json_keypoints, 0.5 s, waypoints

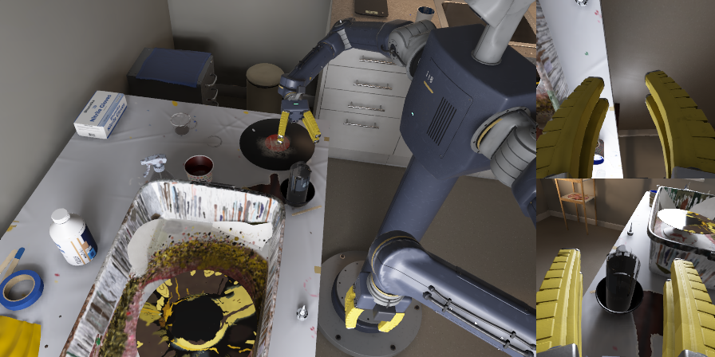R 364 -228 216, 20 96 -18, 98 -21 0, 95. L 449 400 295, 0 -1 -100, -93 37 0, 46. Camera 775 647 1105, -22 -62 -75, -96 29 4
{"right": {"points": [339.2, -343.8, 237.7, 307.7, -216.5, 215.8, 419.8, -240.3, 216.0]}, "left": {"points": [448.2, 400.3, 415.0, 417.7, 411.9, 294.9, 479.3, 387.4, 295.1]}}

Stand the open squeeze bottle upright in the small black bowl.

{"right": {"points": [338.2, -352.0, 259.2, 306.7, -224.5, 238.4, 418.6, -248.2, 238.4]}, "left": {"points": [448.6, 400.0, 415.0, 418.3, 411.7, 294.9, 479.3, 387.4, 295.1]}}
